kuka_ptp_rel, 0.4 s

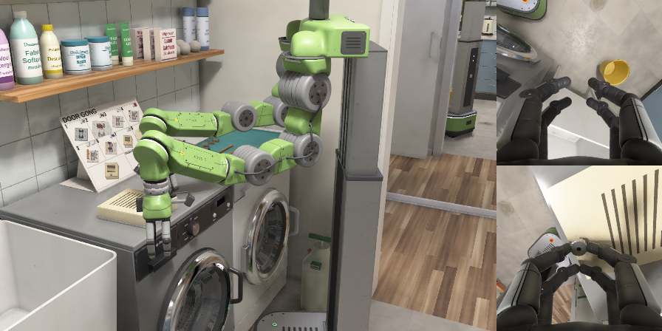R joints -37 27 54 19 131 132 -151, 515 123 915, -5 -5 -100, 76 -65 0, 18, tips 18 -17 147, 18 17 146, -18 7 143, -18 -7 143. L joints 39 4 68 44 56 -149 -60, 447 518 949, -2 9 -100, -17 98 9, 25, tips 18 20 146, 18 -20 147, -18 -20 146, -18 20 146. Torso joints 701. Base. Camera 190 1635 1573, 3 -94 -34, -100 -4 0

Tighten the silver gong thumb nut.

R: PTP_REL {A1 -0.09, A2 0.06, A3 -3.42, A4 5.25, A5 -0.52, A6 2.98, A7 21.81}
R: GRIP(3.4)
R: SET_thumb({thumb_x -0.1, thumb_y -2.2, thumb_z 1.1})
R: SET_index({index_x 0.0, index_y 3.5, index_z 1.4})
R: SET_middle({middle_x 0.0, middle_y 2.7, middle_z 1.4})
R: SET_ring({ring_x 0.0, ring_y -1.9, ring_z 1.1})
L: GRIP(24.4)
